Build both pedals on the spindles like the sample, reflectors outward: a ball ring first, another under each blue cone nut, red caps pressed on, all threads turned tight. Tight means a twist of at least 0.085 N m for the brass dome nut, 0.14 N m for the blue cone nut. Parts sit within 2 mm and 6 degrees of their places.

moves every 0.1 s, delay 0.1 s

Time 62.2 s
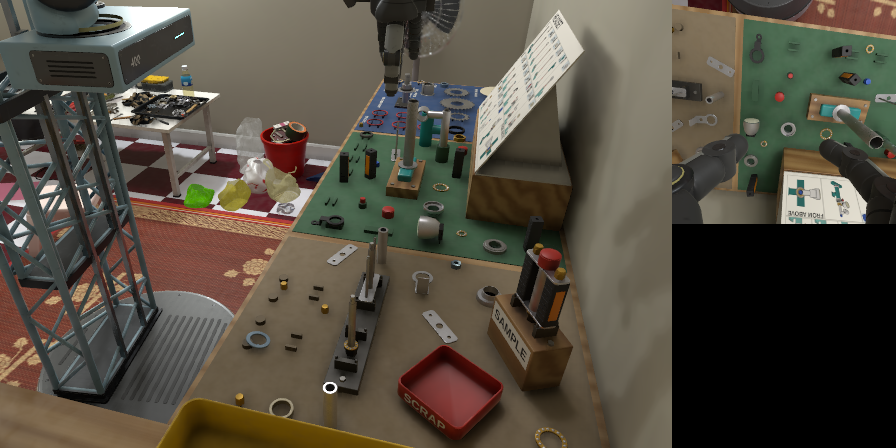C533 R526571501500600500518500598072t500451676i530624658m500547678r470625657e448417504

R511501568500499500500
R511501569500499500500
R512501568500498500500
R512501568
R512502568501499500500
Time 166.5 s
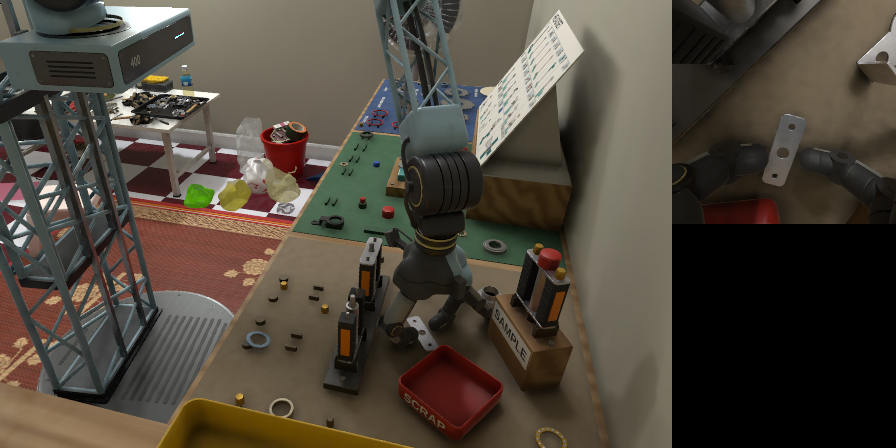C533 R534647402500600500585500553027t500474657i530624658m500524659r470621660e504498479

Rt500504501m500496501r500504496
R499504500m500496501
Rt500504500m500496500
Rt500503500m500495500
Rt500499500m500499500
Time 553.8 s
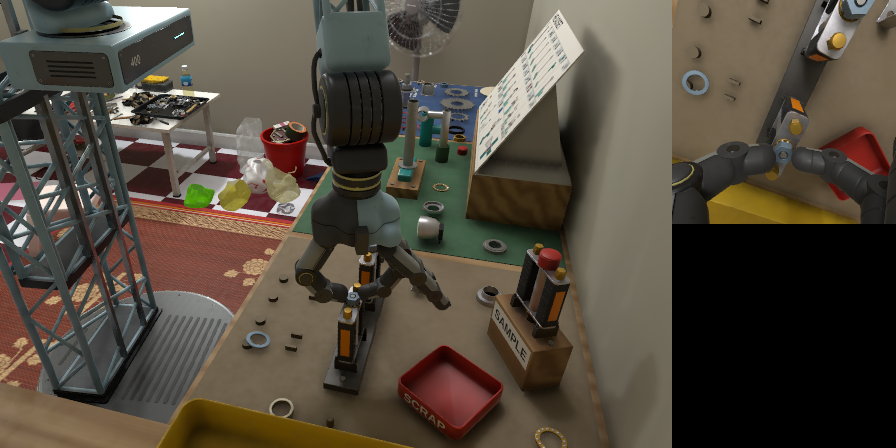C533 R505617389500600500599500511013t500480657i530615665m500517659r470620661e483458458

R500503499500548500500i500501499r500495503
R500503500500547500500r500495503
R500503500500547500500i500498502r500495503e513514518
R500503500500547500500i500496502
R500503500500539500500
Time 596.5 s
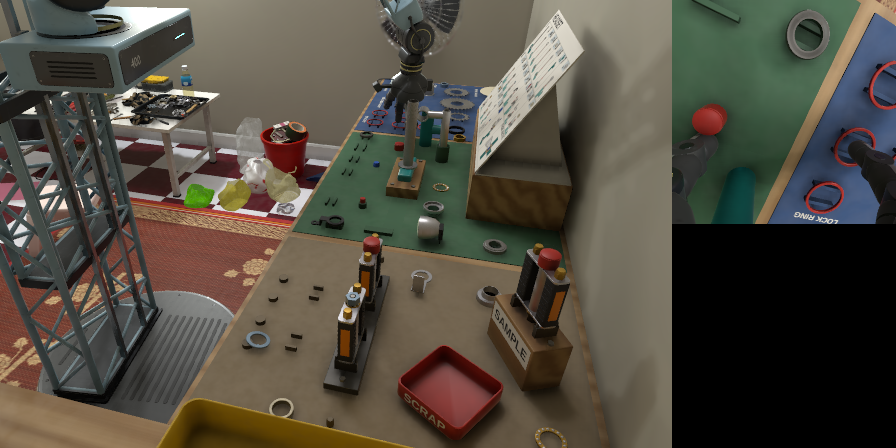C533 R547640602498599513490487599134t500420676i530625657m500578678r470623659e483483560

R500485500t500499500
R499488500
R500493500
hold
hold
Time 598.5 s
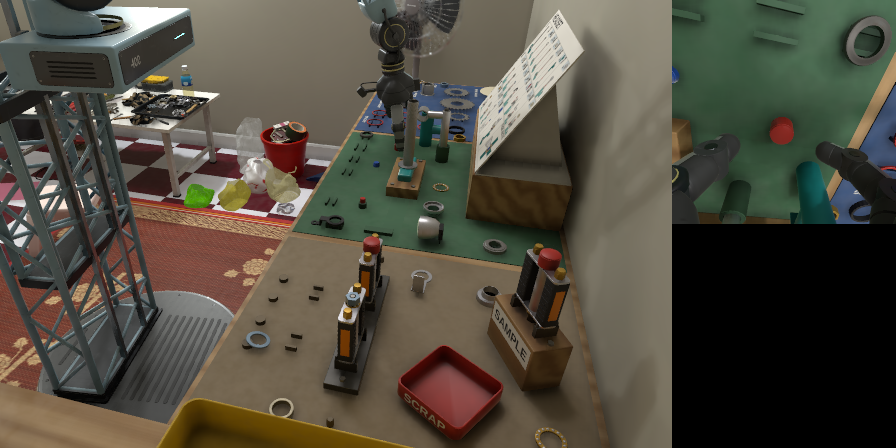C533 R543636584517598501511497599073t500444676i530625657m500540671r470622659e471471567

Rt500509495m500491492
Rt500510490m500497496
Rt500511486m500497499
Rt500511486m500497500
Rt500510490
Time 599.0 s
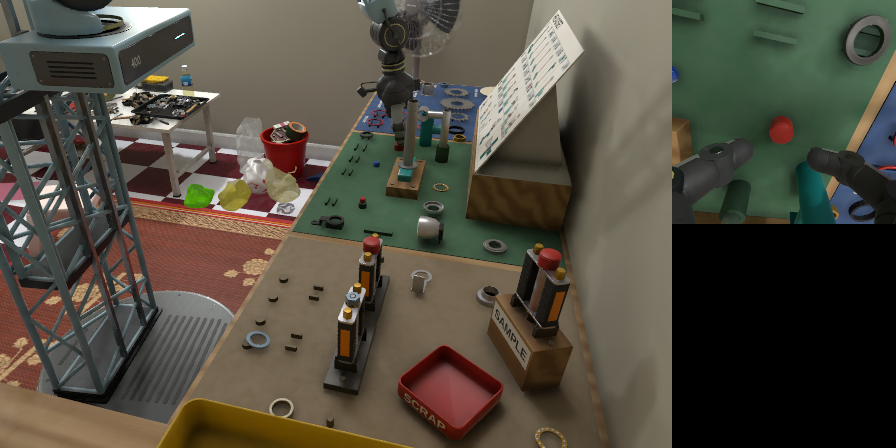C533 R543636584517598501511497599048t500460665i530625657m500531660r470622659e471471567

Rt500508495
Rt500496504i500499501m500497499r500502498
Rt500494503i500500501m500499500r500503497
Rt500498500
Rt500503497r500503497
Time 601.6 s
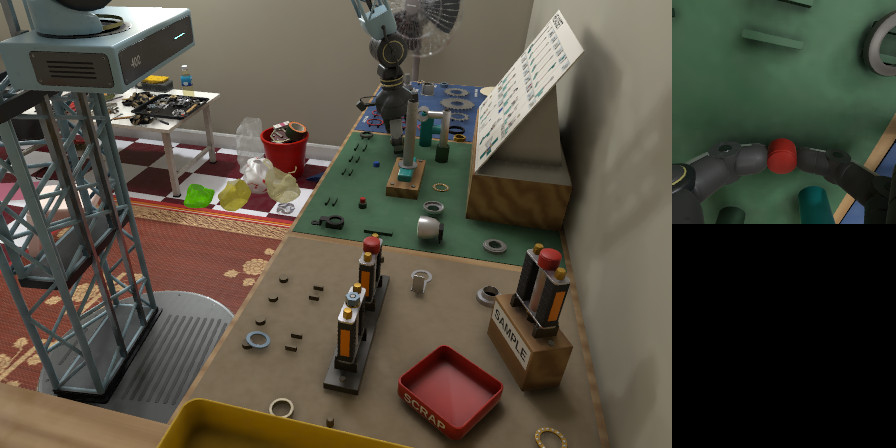C533 R543646584517598502511497599023t500474657i530616664m500520659r470618663e474479568

Ri500493505r500492506
Ri500492505r500492505
hold
R500496498i500492505r500497502
R499486496i500492505r500495503
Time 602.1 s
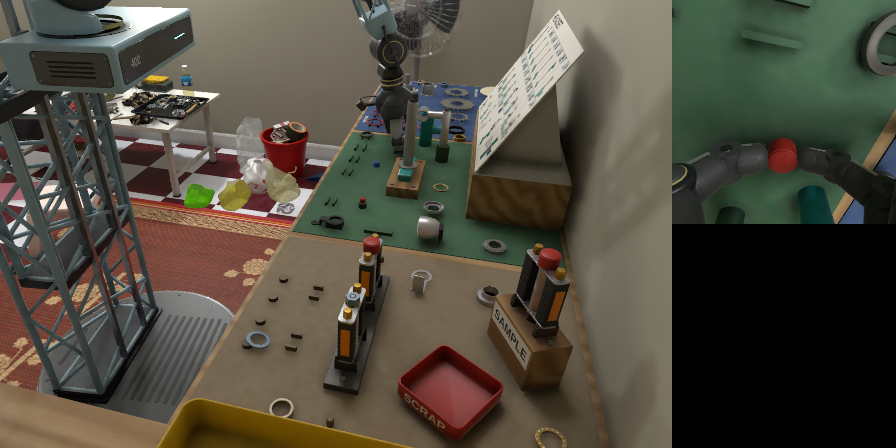C533 R543646585517598502511496599022t500475657i530613666m500520660r470606671e475479568

R495475488499501500500i500492505
R488467474500503500500i500492505r500497501
R482470458500504501500i500492504r500499501
R477479446500506501500r500498501
R473488441500507501500
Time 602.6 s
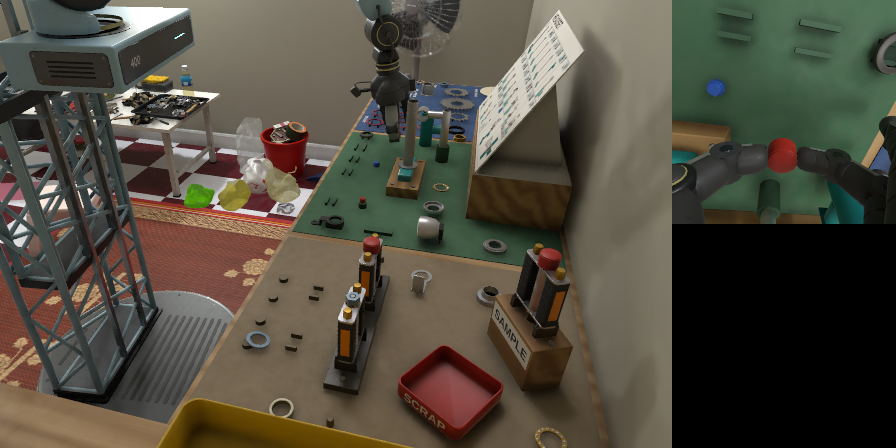C533 R537632571517599501515496599022t500475657i530600674m500520660r470603673e472464561

R472491438500507501500i500496502r500501499
R472492438500507502500r500500499
R473492438500507502500r500499500
R473492438500507502500r500497501
R473491437500508501500r500495502
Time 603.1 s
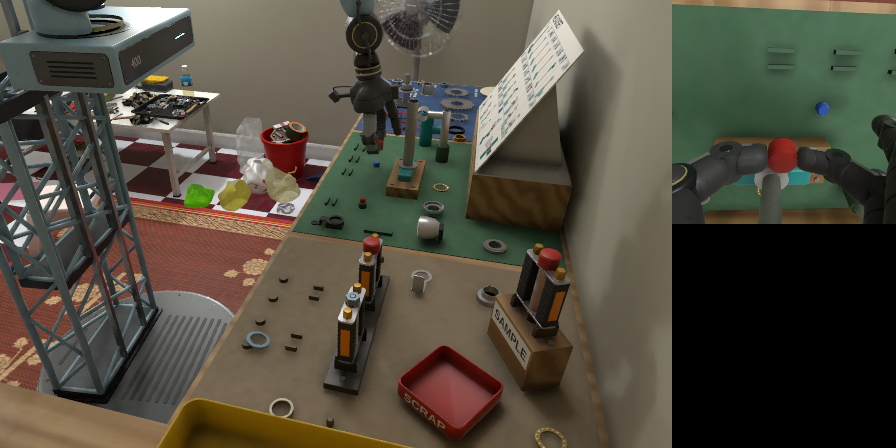C533 R522627539516599500528496596022t500475657i530595676m500520660r470600674e475450538

R475491437500508501500
R476492438500509502500
R479492436500510502500
R481492435500511501500
R483491435500512501500
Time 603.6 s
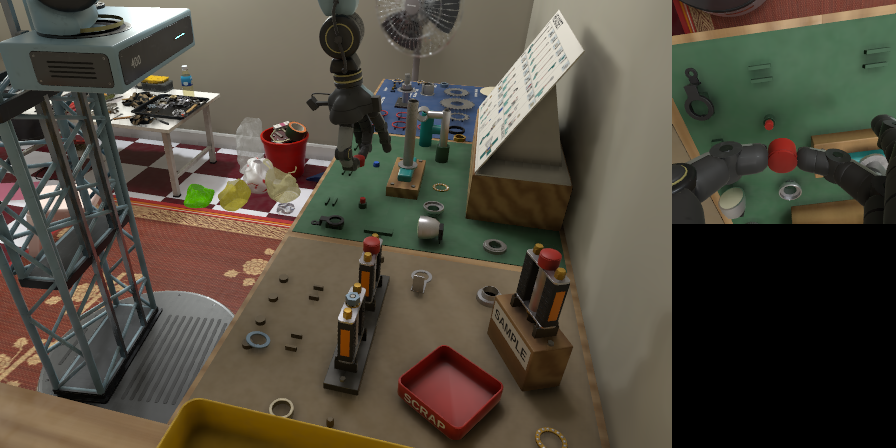C533 R510622506514599498543496590022t500475657i530595677m500520660r470596676e476441511

R484491435500514502500
R487491434499515502500
R489492433499516501500
R492491433499516501500
R494491433500517501500
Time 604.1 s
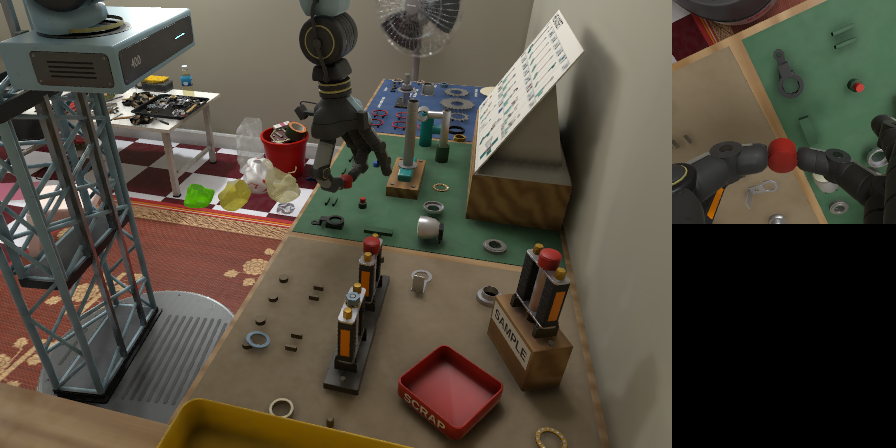C533 R502616471512599494565497576022t500475657i530595677m500520660r470596676e472436485

R496491434500519501500e489495472
R498491433499520500500
R502491434498520500500
R503491433498521500500
R504492433499522500500
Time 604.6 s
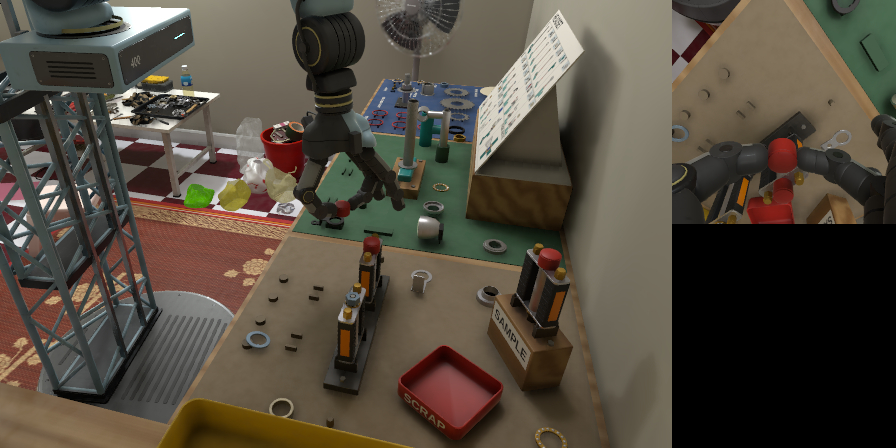C533 R501611436508599490587498548022t500475657i530595677m500520660r470596676e467434469

R504492433499522500500
R504492434498522499500e508509493
R504491434497522499500
R504495437497520499500
R503502443498518499500
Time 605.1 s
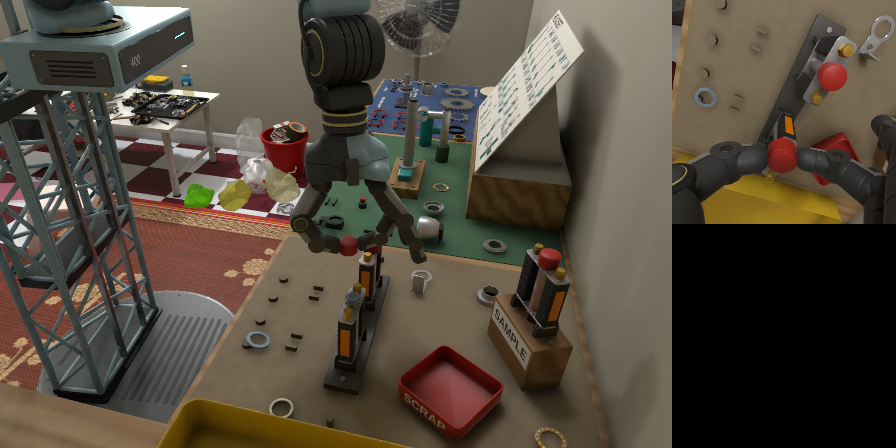C533 R503606401504599485599497510022t500475657i530595677m500520660r470596676e469439463

R502510457498514499500
R502516476498508499500
R501515491
hold
R500502500
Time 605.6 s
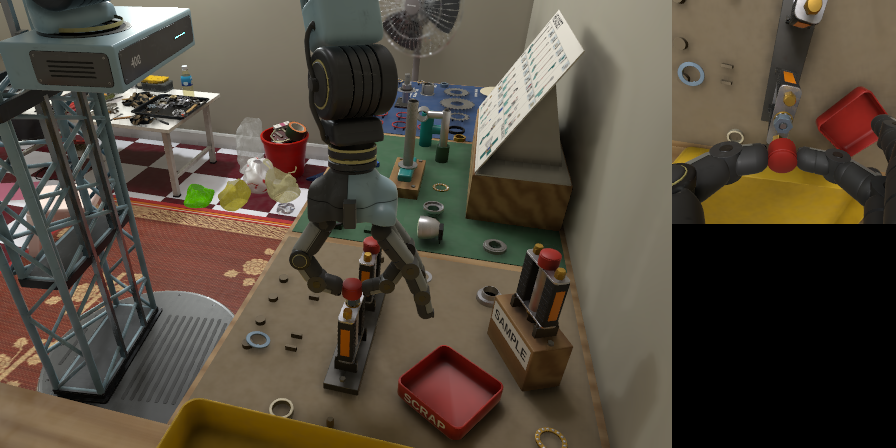C533 R504611385502599483600496492022t500475657i530595677m500520660r470596676e475448455

hold
hold
R501504506501500500500
R501507512502500500500
R501509511502500500500
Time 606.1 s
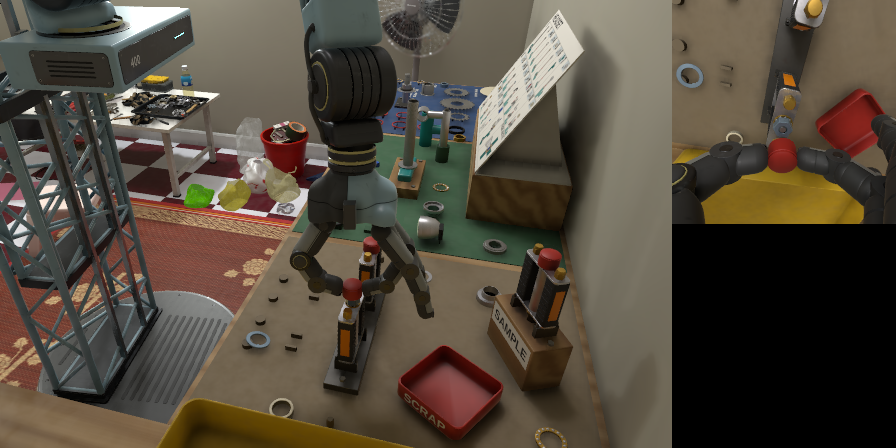C533 R505612386503599484600496493022t500475657i530595677m500520660r470596676e475448455

R501510507
R501509503501500500500
R500508501
R500507500m500492496r500499501
R499507500
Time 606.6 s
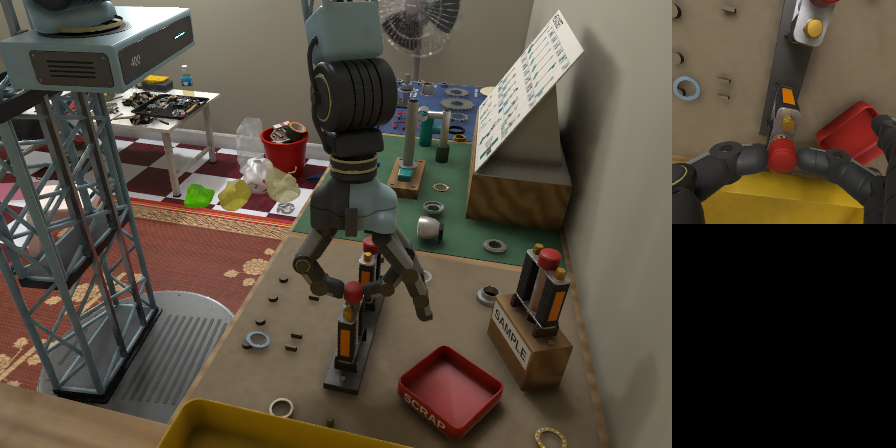C533 R505616389502599485600496492022t500475657i530595677m500520660r470596676e476450454

R500507500
R500506500
hold
R500502500
hold
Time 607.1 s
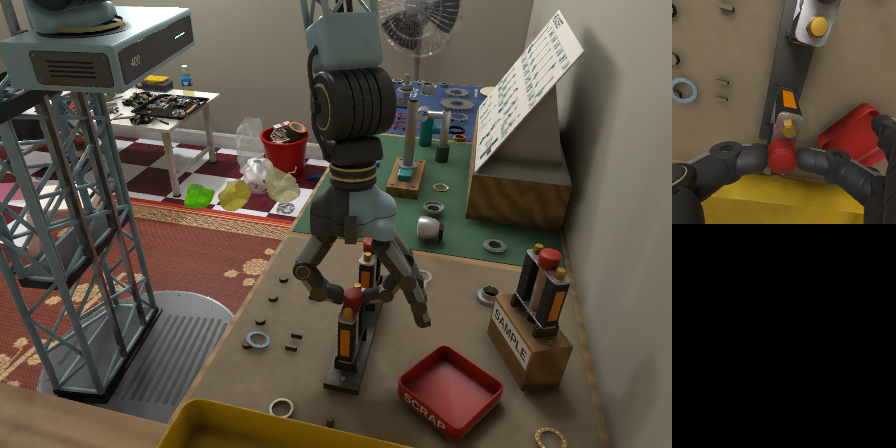C533 R505618389502599486600496493022t500475658i530595677m500520659r470595677e476452453

hold
Rt500503499m500494498
Rt500501500m500498500
Rt500499500m500501500
hold
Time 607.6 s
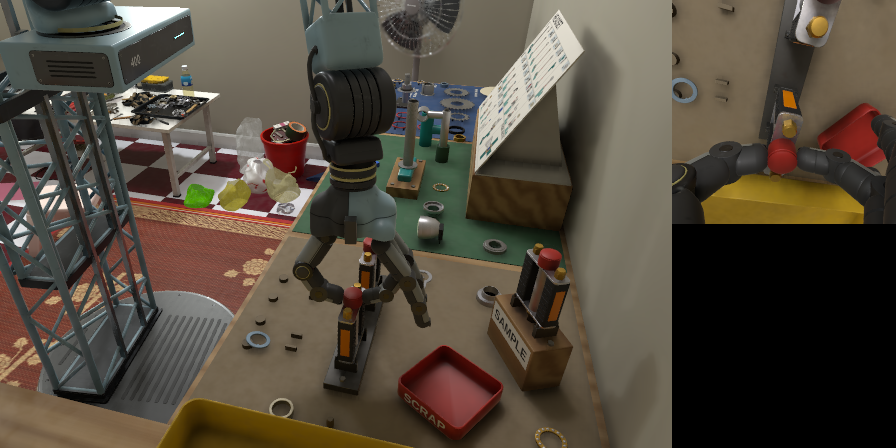C533 R505618389503599486600496493024t500474658i530595677m500521660r470595677e476452453

Rt500499500
Rt500499500m500501500
Rt500497500m500503500
Rt500496500
Rt500497500
Rt500499500i500515492m500502500r500515492
R500500500t500501500i500522487r500518490
R500495500504500501500i500522486r500518489
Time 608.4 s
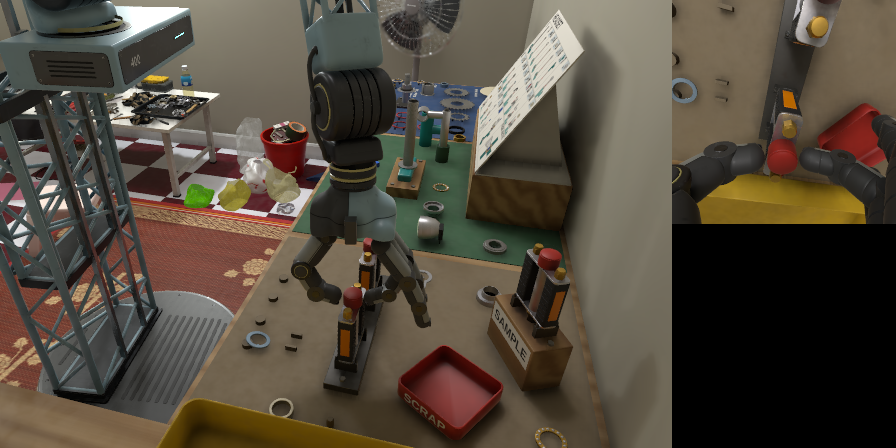C533 R505619389503599486600496493031t500470657i530597675m500525660r470597675e477452453

R499489499508500502500i500514490r500514490e494495495
R499486499510500502500i500510492r500513490e492495492
R500487500510500501500r500510492e492496491
R500493500507500501500i500504496e494498493
Ri500502498
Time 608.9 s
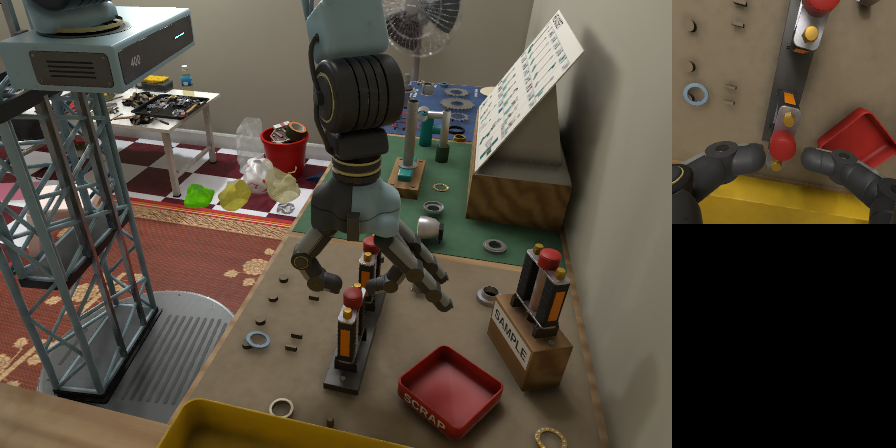C533 R505613389500600498600499492031t500471657i530622659m500526660r470622659e474450450

Rr500501499
Rt500502500i500501499m500499500
Rt500505500m500495500
hold
Rt500504500m500495500
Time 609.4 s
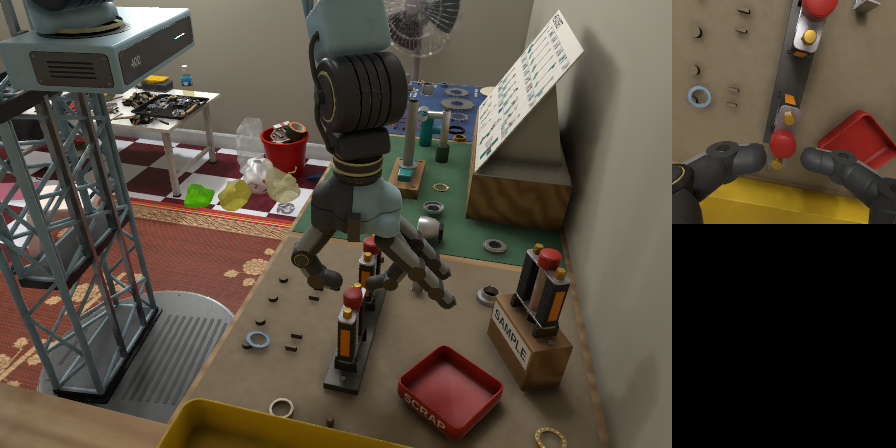C533 R505613389500600500600500492030t500472657i530624657m500525660r470624657e473450449

Rt500503500m500495500
Rm500495500
Rt500503500m500495500
Rt500504500m500495500
Rt500504500m500495500
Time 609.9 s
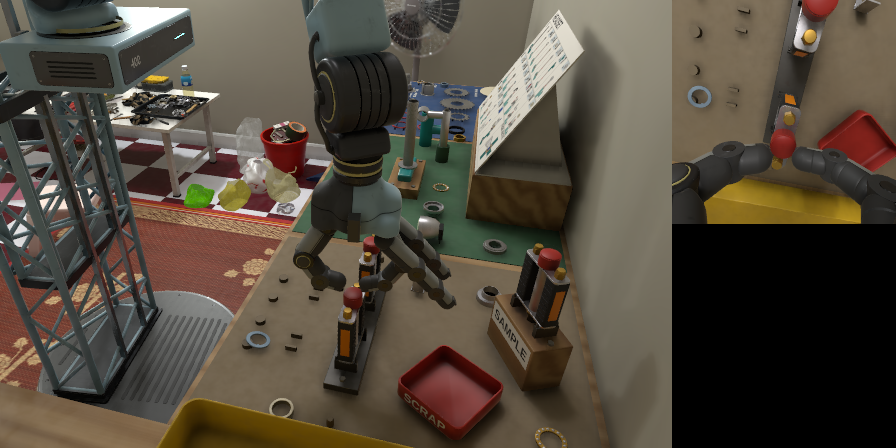C533 R505613389500600500600500492016t500477658i530624657m500517660r470624657e473450449

Rt500504500m500495500
Rt500504500m500495500
Rt500504500m500495500
Rt500505500m500496500
Rt500505500m500497500
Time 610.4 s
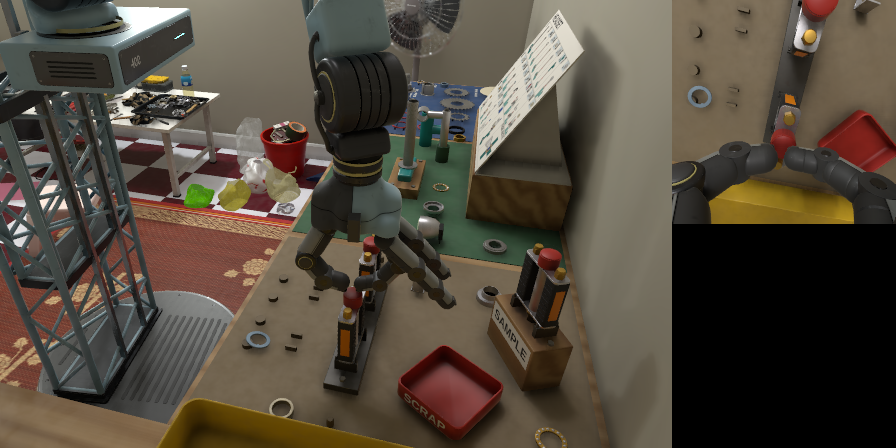C533 R505613389500600500600500492005t500482658i530624657m500510660r470624657e473450449

Rt500505499
R500504500t500505499
R500507500t500505500
R500510500t500501498i500497502m500496498r500497502
R500509500t500501498i500495505r500495505
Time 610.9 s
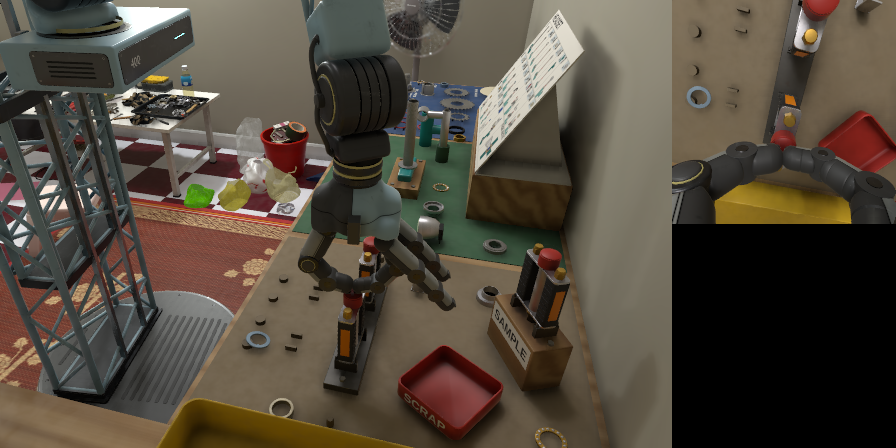C533 R505614389500600501600500492000t500488658i530624657m500508660r470624657e474451448

R500512500t500505496i500495505m500489494r500493506
R499514500t500510494i500493506m500482490r500492506
R500515500t500513494i500492506m500480488r500492506
R501516500t500512495i500492506m500481490r500492506
R501517500i500492505r500492505
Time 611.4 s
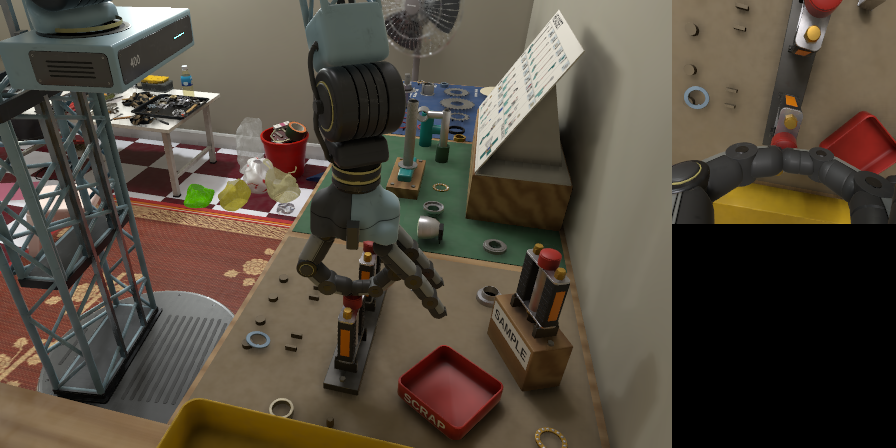C533 R505615389500600500600500492000t500488654i530616665m500505656r470615665e474452447

R501517500i500492505r500492505
Ri500492505r500492505
R501517500i500492505r500492505
Ri500492504r500493504
hold
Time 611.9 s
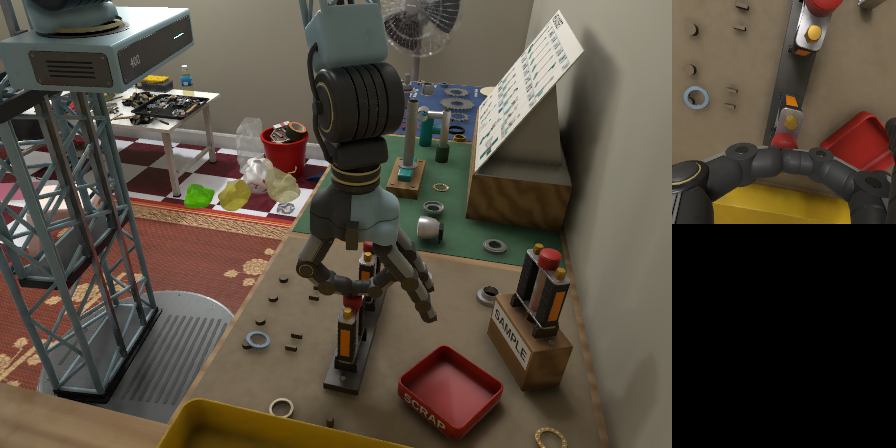C533 R504616389500600500600500492000t500488653i530604672m500505655r470603673e474453447

R501516500t500510498i500496502m500484494
R501511500t500507499i500495502m500488496r500498501
R501505500t500506500m500489497
R500501500t500503501i500504497m500495499r500505497
R500497500t500500502i500519489m500502502r500515491
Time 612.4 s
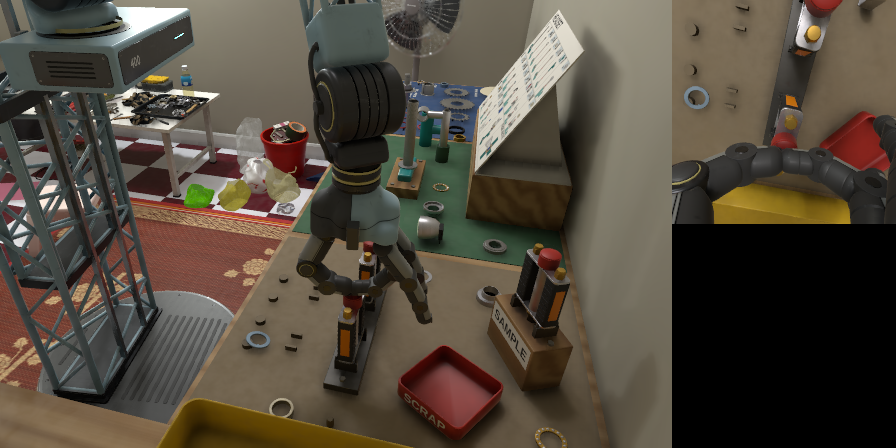C533 R505615389500600500600500492000t500488654i530595676m500505656r470598675e474452447

R500495500t500494502i500521488m500511502r500525483
R500495500t500490502i500517489m500514502r500520486
Rt500488501i500513490m500515501r500513490
Rt500487501i500510492m500514501
R500507500t500490500m500510500
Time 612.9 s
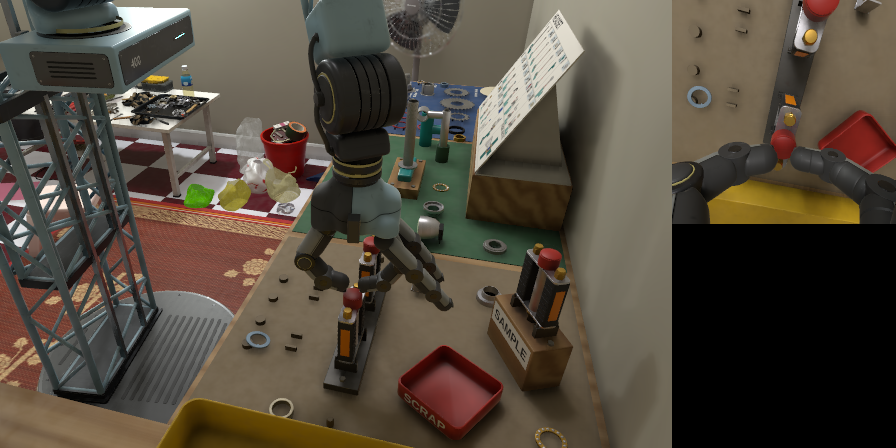C533 R505613389500600500600500492015t500480658i530618662m500518660r470623659e473450448

R500513500
R500515500
R500512500
R500508500
R500504500
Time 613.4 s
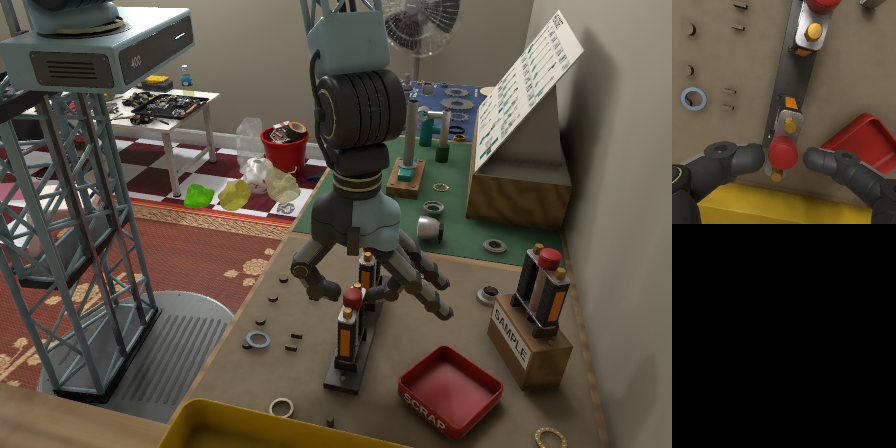C533 R505617389500600501600500492034t500470657i530625657m500528660r470623658e474454446

hold
Rt500504500m500498500
Rt500507500m500495500
hold
Rt500504500m500495500
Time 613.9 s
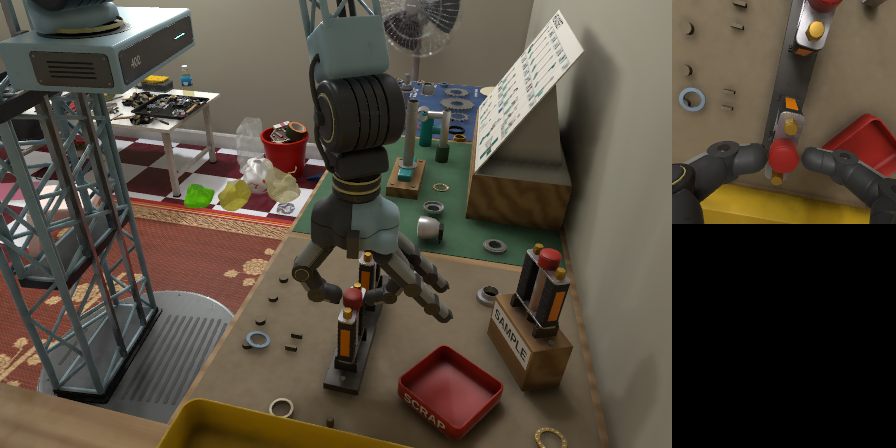C533 R505619389500600501600500492028t500474658i530625657m500525660r470623658e474454446

Rt500497500m500495500
Rt500497500m500499500
Rt500500499i500497502m500498499r500499500
Ri500494505m500497498r500496503
Rt500503499i500493506m500496498r500494505
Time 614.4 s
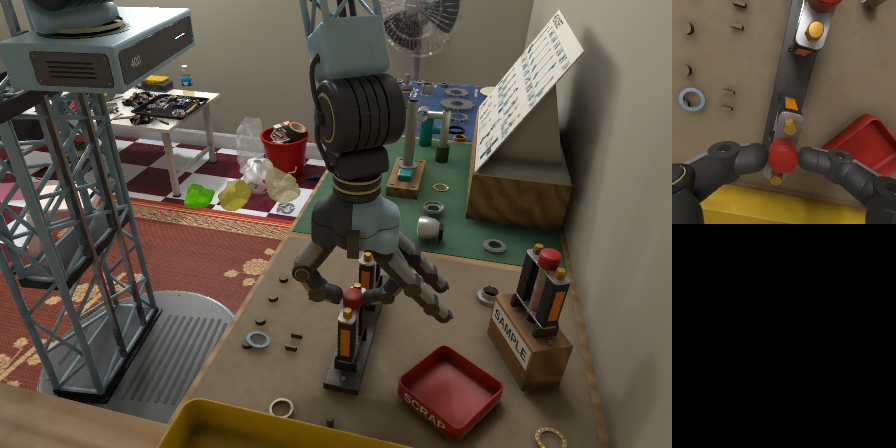C533 R505618389500600500600500492026t500473658i530623658m500522660r470621660e474454446

R500500500i500492506r500496503
R500499500i500492506r500499501
R499498500i500492506
R499497500t500502499i500492505m500496499r500501499
Ri500493504
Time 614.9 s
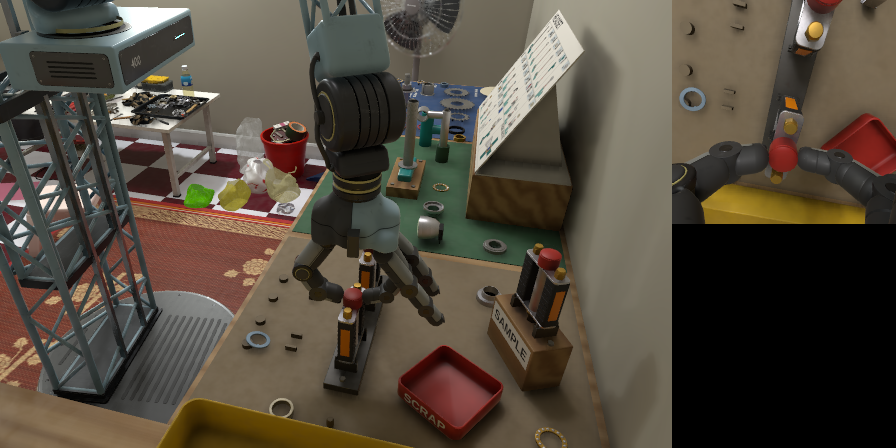C533 R505618389500600500600500492024t500474658i530612667m500522660r470614666e474454446

hold
Ri500498501r500498501
Rt500502500i500499501r500497502
hold
Rt500501500m500499500r500501500
Rt500499500i500500499m500501500r500502498
hold
Rt500498500i500501499m500501500r500501499
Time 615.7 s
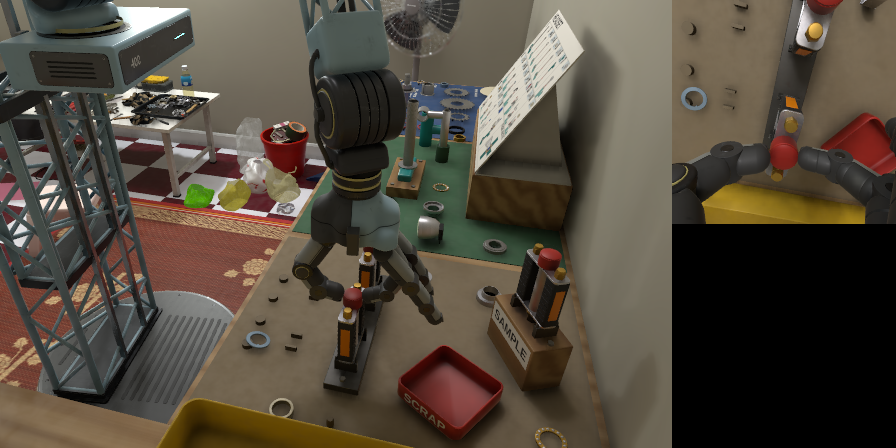C533 R505617389500600500600500492024t500475657i530605671m500523661r470612667e474453446

Rt500498500
Rt500497500m500501500
Rt500499500
Rm500501499
hold
Ri500503498m500502500r500502499
Rt500497500i500510494m500504500r500506495
R500498501i500514491r500508494
R496490504i500513491e497489509
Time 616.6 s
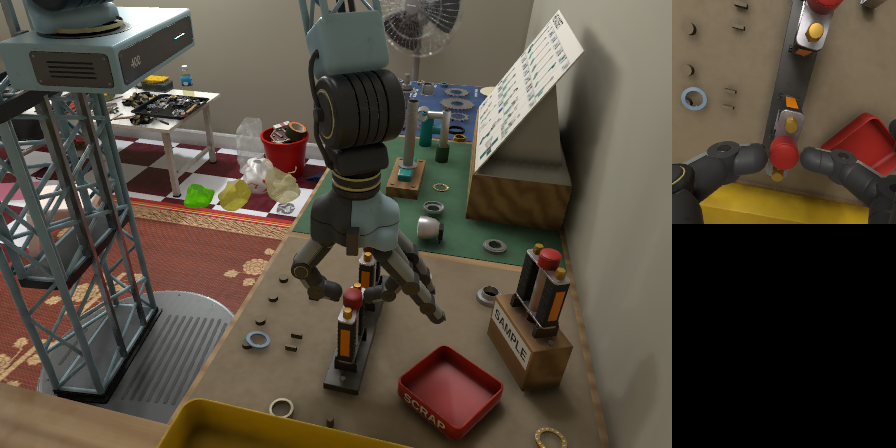C533 R504617389500600501600500492030t500473657i530610668m500526660r470617664e474453446

R489479509t500499501i500508493r500505496
R477467518t500496501i500505496m500504500r500505496
R467459525t500493501i500503497m500507501r500504496
R462457529t500493502
R464460529m500505501r500504496
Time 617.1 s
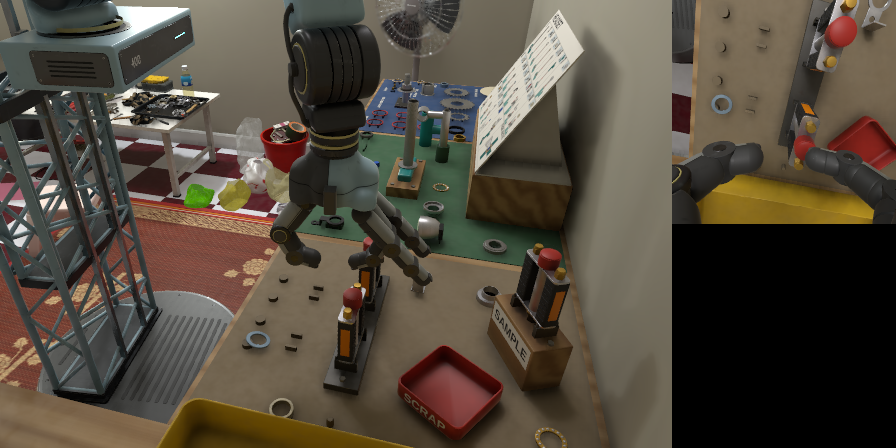C533 R496604396500600500600500492040t500468658i530625657m500531660r470621660e466440453

R471469523t500497501m500502501r500503497
R481480515i500503497
R491491507i500503497
Ri500503497r500503497
Ri500503497
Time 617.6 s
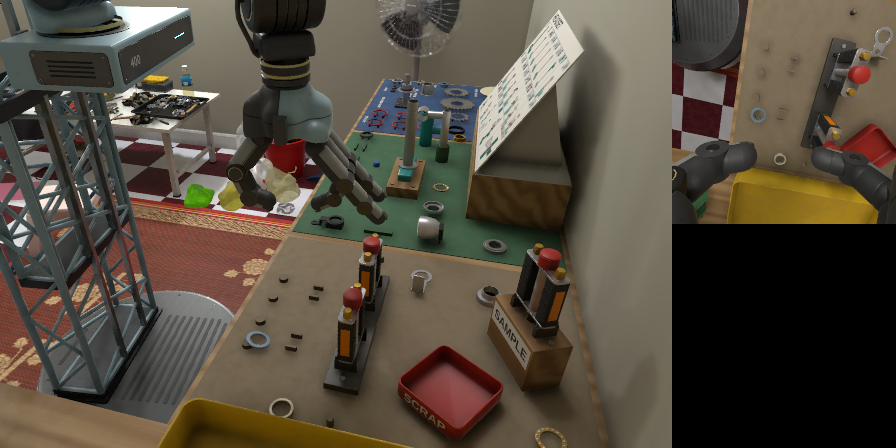C533 R483590406501600500600499492049t500463659i530619662m500535661r470620662e453425463

Ri500503497r500503497
Ri500503497r500503497
Rr500503497
Ri500505496r500503497
Ri500506495r500504496
hold
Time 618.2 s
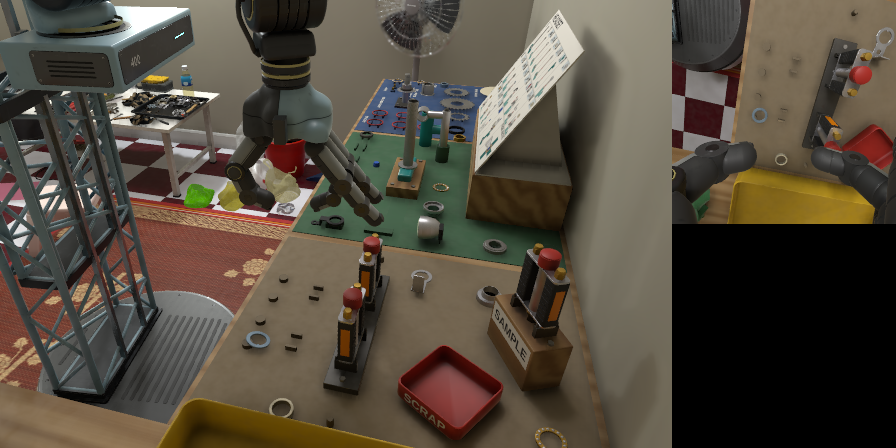C533 R483590406500600501600500492049t500463659i530615665m500535662r470616664e453425463

Ri500505496r500506495
Ri500505496
Ri500505496
Ri500503497r500505496
Rr500505496
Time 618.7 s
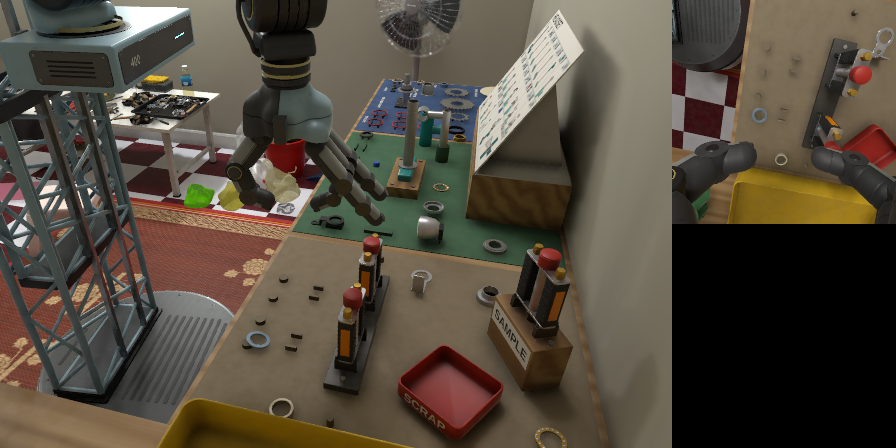C533 R483590406500600501600500492049t500463659i530622659m500535662r470618663e453425463

Rr500505496
Rr500504496
Rr500503497
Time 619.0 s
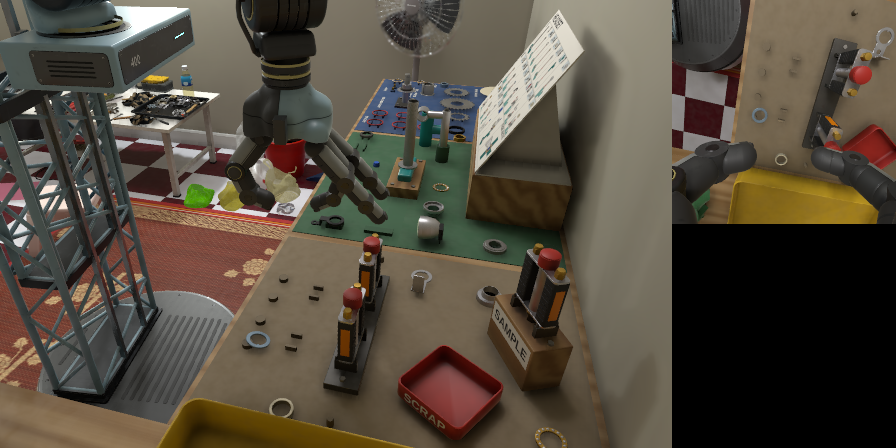C533 R483590406500600501600500492049t500463659i530624657m500535662r470622660e453425463

done
